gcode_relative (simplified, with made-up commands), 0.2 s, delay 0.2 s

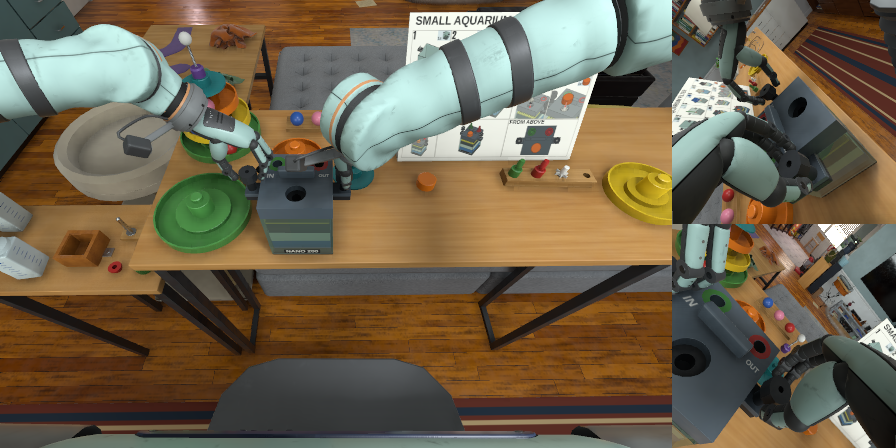R 430 -11 171, 0 0 -100, 100 5 0, 29, tips 11 18 104, 21 59 105, 5 60 106. L 433 147 171, 0 -1 -100, -13 99 -1, 29, tips 16 -18 104, 21 -61 106, 5 -58 106. Base. Head 0 54. Camera 83 1 546, 55 0 -83, 0 -100 0

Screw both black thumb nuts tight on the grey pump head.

T1 G91 G1 X0.0 Y0.0 Z0.0 A0.0 B0.0 C0.0 S34.0
T1 M100 (thumb) 1.3 -0.2 0.0
T2 G91 G1 X0.3 Y-0.2 Z-0.1 A0.0 B0.0 C0.0 S34.7
T2 M100 (thumb) -0.9 0.0 0.0
